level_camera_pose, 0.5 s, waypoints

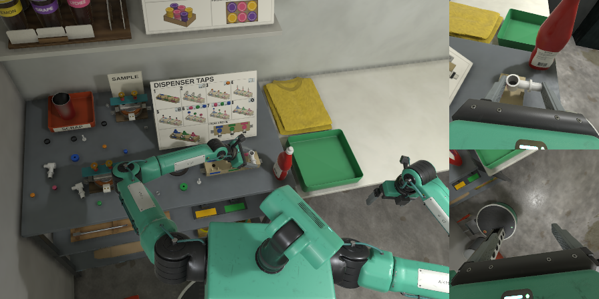R 674 1113 504, 0 100 0, 100 0 0, 110. L 255 1364 802, 79 58 19, 24 -1 -97, 70. Base. Camera 1453, 8 85 52, 100 -10 0
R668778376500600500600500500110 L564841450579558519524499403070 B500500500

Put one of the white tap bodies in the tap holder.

L565844451579558519524499403062
